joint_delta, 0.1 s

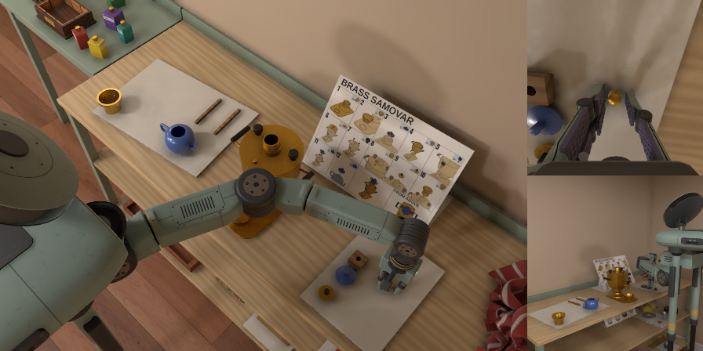R joints 19 95 96 53 82 88 103, 700 -483 35, 0 0 -100, 10 -100 0, 28. Torso joints 604. Base. Camera 69 -634 1311, 42 40 -81, 68 -73 -1

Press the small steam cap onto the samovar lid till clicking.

R499497502502502497499500 B500500500
